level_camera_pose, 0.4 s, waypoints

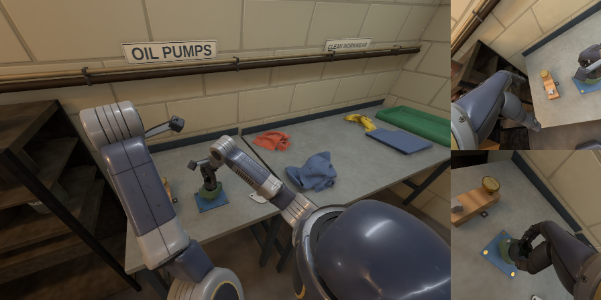R -67 541 502, 6 99 -9, -53 10 84, 46, tips 16 14 124, 24 75 126, 6 76 125, -10 42 56, -22 42 51. L -217 335 329, 0 100 0, 56 0 -83, 96, tips 15 12 123, 21 -106 124, 4 -106 125, -13 -107 122, -28 -104 102. Base. Camera 666, 0 61 80, 100 0 0
R483635376506599491447510584046t500500500i500500500m500500500r500500500l500500500 L446584332500600500556500417096t500500500i500500500m500500500r500500500l500500500 B500500500

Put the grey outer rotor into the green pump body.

R484637376506599491447510584032t502527494i498484497m500488497 B500499500
